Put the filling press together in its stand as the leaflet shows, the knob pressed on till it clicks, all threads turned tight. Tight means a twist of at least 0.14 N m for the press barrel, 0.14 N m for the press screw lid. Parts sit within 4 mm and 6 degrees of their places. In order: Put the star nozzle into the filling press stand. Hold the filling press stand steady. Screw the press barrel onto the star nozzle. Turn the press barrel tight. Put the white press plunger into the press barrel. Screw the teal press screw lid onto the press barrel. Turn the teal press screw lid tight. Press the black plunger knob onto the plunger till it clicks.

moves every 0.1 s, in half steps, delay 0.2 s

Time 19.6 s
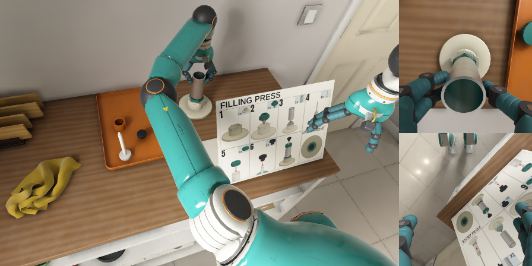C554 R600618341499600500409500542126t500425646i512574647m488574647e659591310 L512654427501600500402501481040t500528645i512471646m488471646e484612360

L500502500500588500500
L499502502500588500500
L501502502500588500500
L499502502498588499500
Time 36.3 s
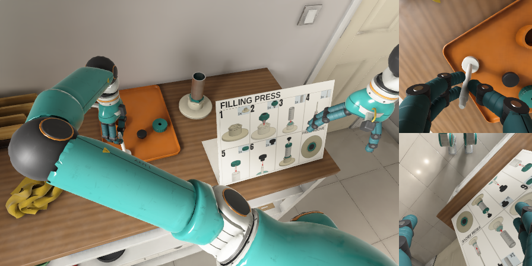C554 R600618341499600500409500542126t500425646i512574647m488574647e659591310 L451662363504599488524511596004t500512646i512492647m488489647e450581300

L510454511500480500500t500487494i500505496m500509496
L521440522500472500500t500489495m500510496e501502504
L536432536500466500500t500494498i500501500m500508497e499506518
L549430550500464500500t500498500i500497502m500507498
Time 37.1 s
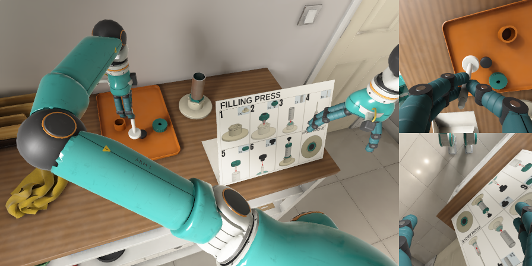C554 R600618341500600500409500542126t500425646i512574647m488574647e659591310 L461641374508599490490511599000t500510645i512496645m488489647e451582306

L567454569500462500500t500495498i500501500
L569458570500462500500t500494497i500501499m500508497
L562464564500466500500t500493497i500502499
L556470556500470500500t500492496i500503498m500509496
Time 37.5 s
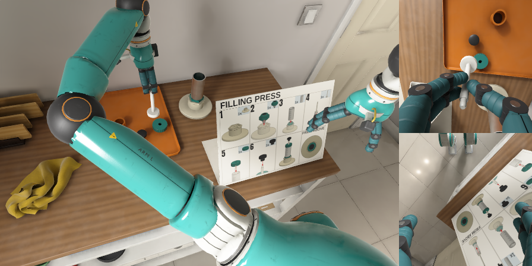C554 R600618341500600500409500542126t500425646i512574647m488574647e659591310 L475630388510599492463511592001t500510646i512495645m488489647e454590323

Re500498500 L552474553500472500500i500502499m500510496e547512566
Re500498500 L558474556500472500500t500495498i500499500m500507497e555490558
L559472561501470502500t500497499i500498501m500507498e562480557
L565474567501466502500e572480556
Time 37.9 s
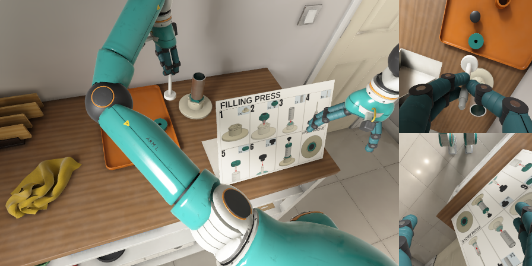C554 R600618342500600500409500542126t500425646i512574647m488574647e659591310 L488623401512599495443511581000t500509645i512498644m488489647e463597340

L569478570502464501500e582478558
L566486565502464501500t500495498m500508497e579482547
L556498556500464500500t500494497i500501499m500509496e570482533
L539502541502468501500i500501500m500508497e550488523
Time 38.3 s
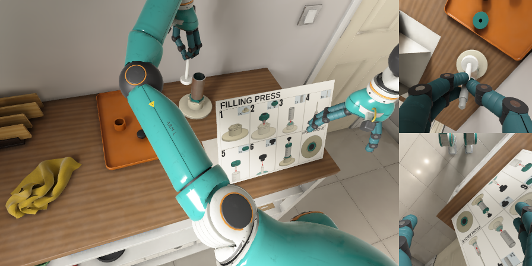C554 R600618341500600500409500542126t500425646i512574647m488574647e659590309 L502617415513599498424511564000t500510645i512496645m488489647e479593352

L524506527502474501500t500496498i500499500m500507497
L511510513502484501500t500497499i500499501
L505506505
Lm500506498
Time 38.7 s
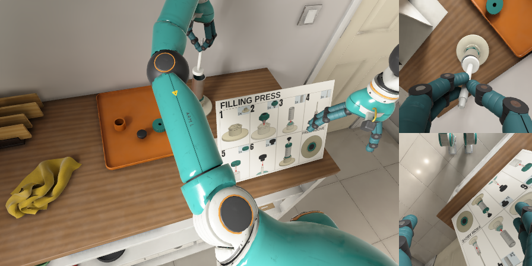C554 R600618341499600500409500542126t500425646i512574647m488574647e659590309 L511617425513599501411511545000t500510645i512496644m488489647e490591358

L500500500500500500500
hold
hold
L500504500499500502500
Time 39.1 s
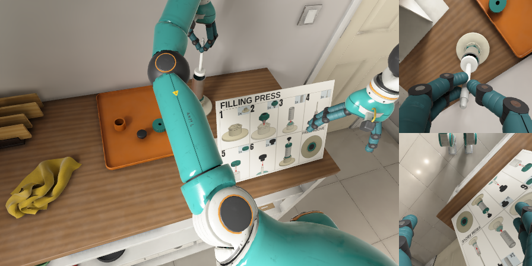C554 R600618342499600500409500542126t500425646i512574647m488574647e659591309 L512618426513599502410511542001t500510645i512495645m488490647e490591358

L502512501501500504500
L502516501501500504500
L502514501
L500512500
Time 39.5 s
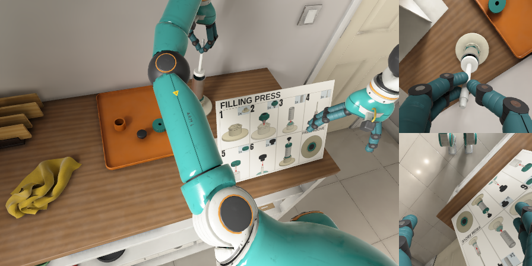C554 R600618342499600500409500542126t500425646i512574647m488574647e659591309 L512619426511599502410509542001t500510645i512495645m488489647e490592358

L500510500
L500510500
L500508500
L500506500
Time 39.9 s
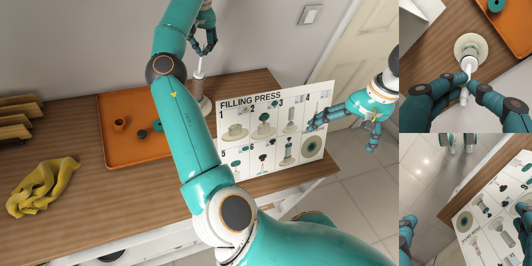C554 R600618342499600500409500542126t500425646i512574647m488574647e659591309 L512622426510599502410508542001t500510645i512495645m488489647e489593358

hold
hold
hold
L500510500
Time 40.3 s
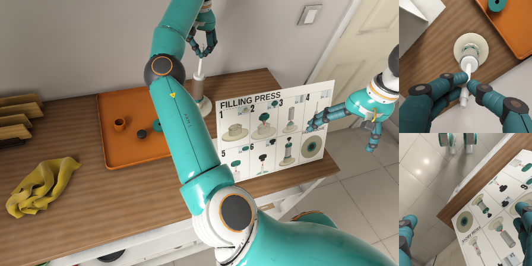C554 R600618342499600500409500542126t500425646i512574647m488574647e659591309 L512623426510599502410508542001t500510645i512495645m488489647e488593358

L500526500
L500544500
L500556500
L500562500
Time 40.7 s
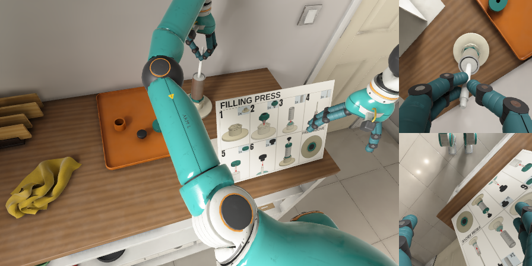C554 R600618342499600500409500542126t500425646i512574647m488574647e659591309 L512627426510599502410509542001t500510645i512495645m488489647e487595358

L500560500
L500550500
L500538500
L500522500
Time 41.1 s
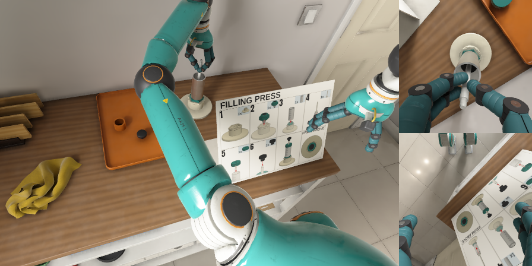C554 R600618342499600500409500542126t500425646i512574647m488574647e659591309 L512640426510599502410508542001t500510645i512495645m488489647e482600357

L500514500
hold
hold
hold
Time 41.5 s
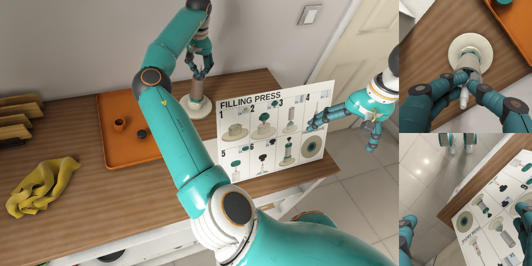C554 R600618342499600500409500542126t500425646i512574647m488574647e659591309 L512645426510599502410509542001t500510645i512495645m488489647e481602357

L500500500500502500500t500498499m500503499
L500500500500504500500t500501500m500501500
Lt500502500i500498500m500498500
Lt500503500i500497500m500497500
Lt500504500i500495500m500496500
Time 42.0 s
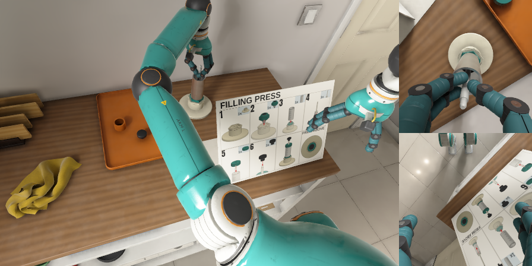C554 R600618342499600500409500542126t500425646i512574647m488574647e659591309 L512645426510599502410509543002t500511646i512495645m488489647e481602357

L500498500500502500500t500508500i500490501m500492500
L500488500500504500500t500515500i500481501m500486499
L500476500499508502500t500521500i500475501m500479499
L497468497499516502500t500526500i500472501m500474500
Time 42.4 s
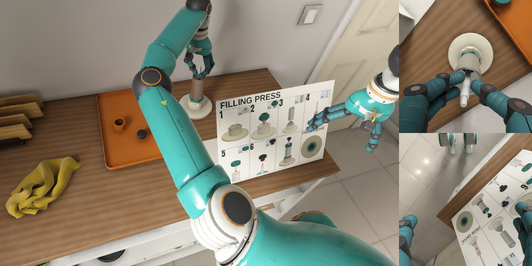C554 R600618342499600500409500542126t500425646i512574647m488574647e659591309 L512644426510599501411509545014t500517646i512489646m488484647e481602357

L492472492499522502500t500521500i500476501m500479500
L481492485499526504500i500485500
L471518476501530504500
L460542465501532504500
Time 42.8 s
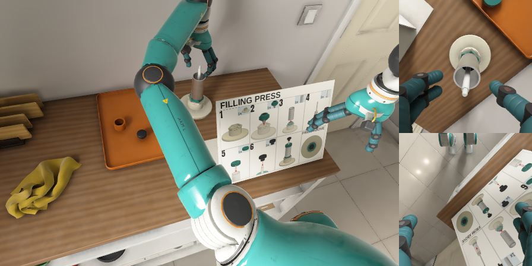C554 R600618342499600500409500542126t500425646i512574647m488574647e659591309 L511639425509600500417507556068t500544646i512459647m488458647e482600357

L451554458499532502500
L446564453499532502500i500499500
L444568452501530502500
L443572450501530502500
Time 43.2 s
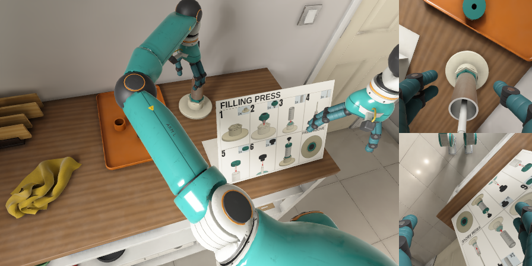C554 R600618342499600500409500542126t500425646i512574647m488574647e659591309 L501648417506600499433505574075t500547646i512455647m488455647e472601351

L443572450499532504500
L444572452499532504500
L448570455501530502500
L455560459501530502500
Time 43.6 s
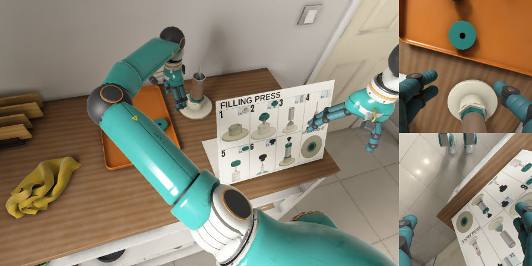C554 R600618341499600500409500542126t500425646i512574647m488574647e659591309 L489664406502600498452503588075t500547646i512455647m488455647e461601340

L462548465501530502500
L471536476501526502500
L481524485501520502500
L491510494
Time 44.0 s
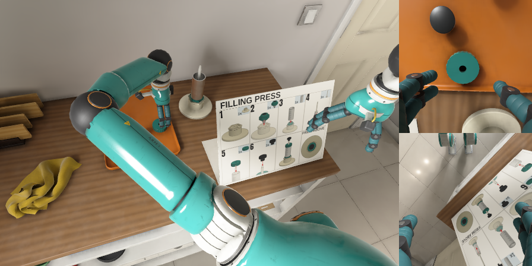C554 R600618341499600500409500542126t500425646i512574647m488574647e659591309 L480676398500600499472501596075t500547646i512455647m488455647e456599332

L497504497500504500500
L500500500
hold
L502502501t500496500i500504500m500504500
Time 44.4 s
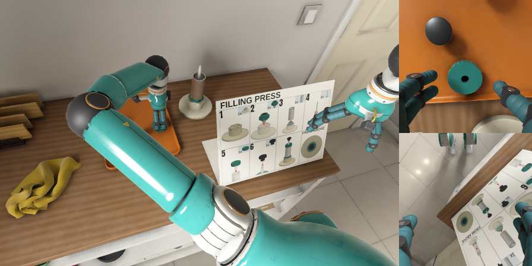C554 R600618342499600500409500542126t500425646i512574647m488574647e659591309 L478678396500600500479500598075t500547646i512455647m488455647e455598330

L502512501i500505500m500505500
L504524501t500496500
L504530501t500496500i500505500m500505500
L502528501t500496500i500505500m500505500
L499520502t500496500i500505500m500505500
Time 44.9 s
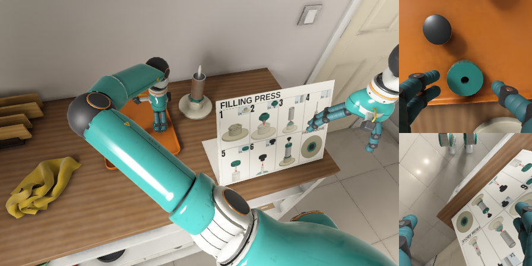C554 R600618341499600500409500542126t500425646i512574647m488574647e659591309 L479681397500600500479500598068t500543646i512458647m488459647e455599331

L500514500t500495500i500505500m500505500
L500508500t500495500i500505500m500505500
Lt500495500i500505500m500505500
Lt500495500i500505500m500505500
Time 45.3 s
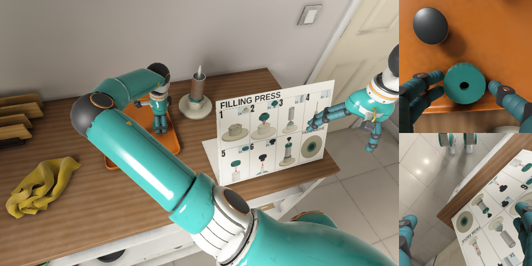C554 R600618342499600500409500542126t500425646i512574647m488574647e659591309 L479686397500600500479500598058t500539646i512464647m488464647e455600332

Lt500499500i500501500m500501500
L500498500t500492498i500506499m500506499
L500486500501494498500t500484496i500511497m500512497
L502470501501490498500t500478494i500516496m500516496
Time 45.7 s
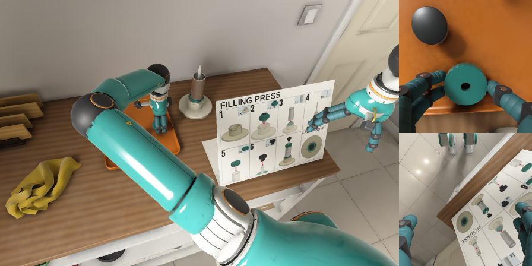C554 R600618341499600500409500542126t500425646i512574647m488574647e659591309 L479686397500600500479500598053t500536646i512466647m488467647e455600332

L505448503500482500500t500480495
L510430509500474500500t500479495i500516497m500516497
L518414517500466500500
L526406525498464499500
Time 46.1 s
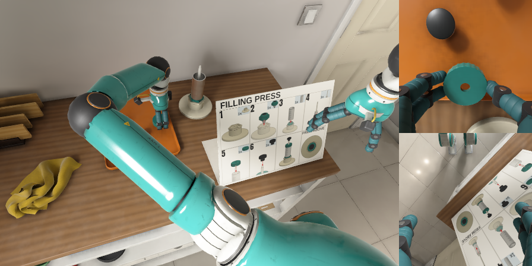C554 R600618342499600500409500542126t500425646i512574647m488574647e659591309 L479680397500600500472500596050t500534645i512468646m488468646e455599331

L535404532498464499500
L540406537500462500500e526502536
L547410541500462500500
L551412544500464500500
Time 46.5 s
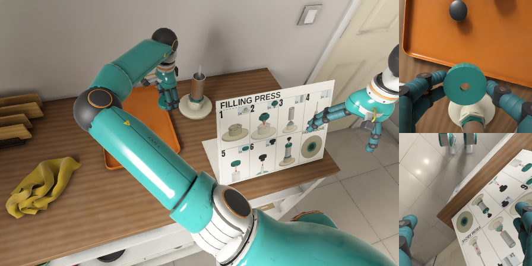C554 R600618342500600500409500542126t500425646i512574647m488574647e659591309 L486657403501600500445501584050t500534645i512468647m488467647e457598333

L554416547498464501500
L557422550498464501500
L561432553500462500500
L560442555502462501500
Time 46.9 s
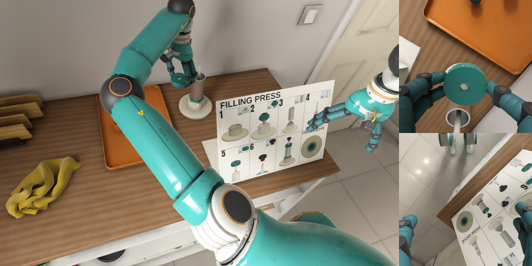C554 R600618341500600500409500542126t500425646i512574647m488574647e659591310 L497638413501600499424501565050t500534645i512468647m488467647e467599345

L555462549499464502500
L549484542499466502500
L534504529502470501500
L518514519502476501500
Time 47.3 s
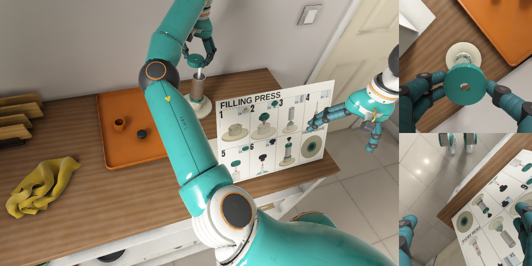C554 R600618341500600500409500542126t500425646i512574647m488574647e659591310 L509628424501600499409502542050t500534645i512468647m488467647e485597358

L506512508
L503506503502496501500
hold
hold
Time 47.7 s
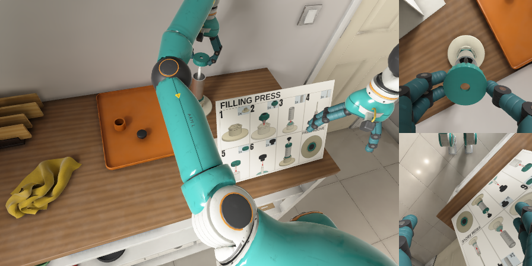C554 R600618342500600500409500542126t500425646i512574647m488574647e659591310 L513630427501600499404501529050t500534645i512468647m488467647e492597361

L496512499
L496522499501500498500
L496528499
L500526500
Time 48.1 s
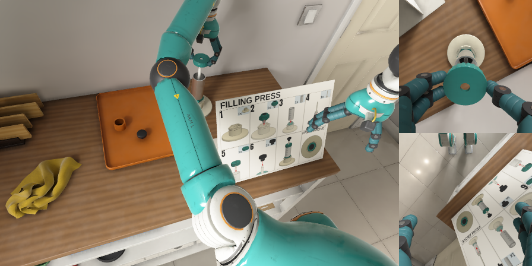C554 R600618341499600500409500542126t500425646i512574647m488574647e659591310 L513632427501600500404501528050t500534645i512468647m488467647e491598361

L500524500
L500520500
L500518500
L500518500
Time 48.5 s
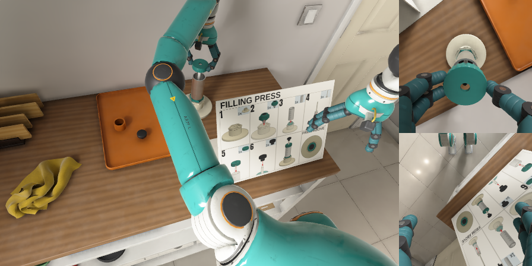C554 R600618342499600500409500542126t500425646i512574647m488574647e659591310 L512637427502600500404502528050t500534645i512468647m488467647e488600360

L500524500
L500528500
L500526500
L500522500
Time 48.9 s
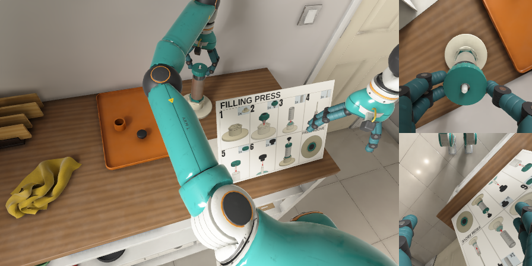C554 R600618342499600500409500542126t500425646i512574647m488574647e659591310 L512642427502600500404502528050t500534645i512468647m488467647e486602360

L500518500
L500512500
L500508500
L500506500
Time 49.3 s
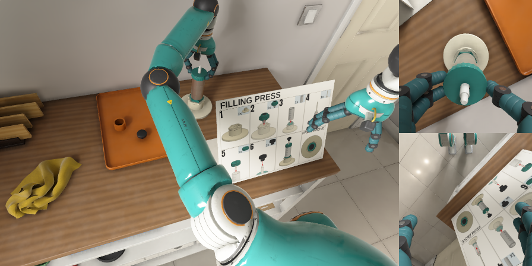C554 R600618342499600500409500542126t500425646i512574647m488574647e659591310 L512646427502600500404502528050t500534645i512468647m488467647e485604360

hold
hold
L499500502
L500494500
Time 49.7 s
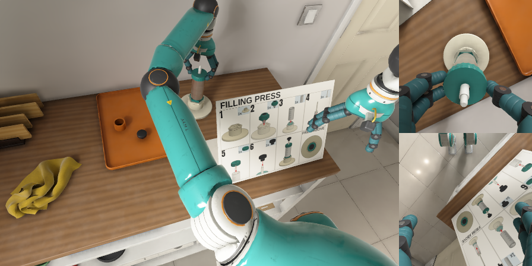C554 R600618341499600500409500542126t500425646i512574647m488574647e659591310 L513647427502600500404502528050t500534645i512468646m488468647e485604360

hold
hold
hold
L500502500
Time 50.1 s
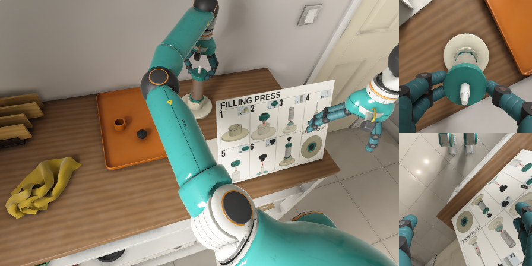C554 R600618342499600500409500542126t500425646i512574647m488574647e659591310 L513646427502600500404502528050t500534645i512468647m488468647e485604360

L500506500
L500508500
L500506500
hold
hold
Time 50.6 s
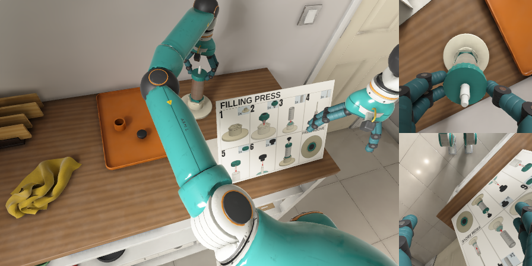C554 R600618342499600500409500542126t500425646i512574647m488574647e659591310 L513647427502600500404502528050t500534645i512468646m488467647e485604360

hold
L500494500
L500488500
L500490500
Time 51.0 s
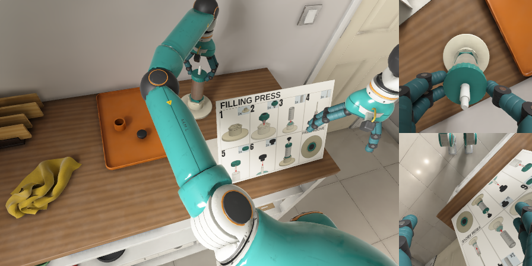C554 R600618342499600500409500542126t500425646i512574647m488574647e659591310 L513647427502600500404502528050t500534645i512468647m488467647e485605360

L501498498
hold
L500504500t500480495m500517496
L500506500
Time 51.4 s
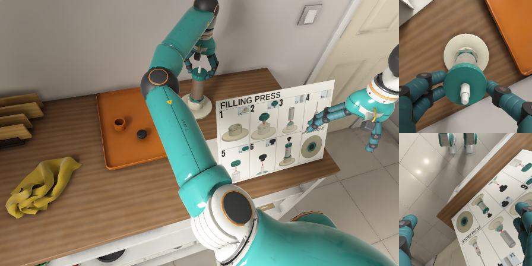C554 R600618341499600500409500542126t500425646i512574647m488574647e659591310 L513646427502600500404502528050t500534645i512468647m488467647e485604359

L500508500
hold
L500502500
hold
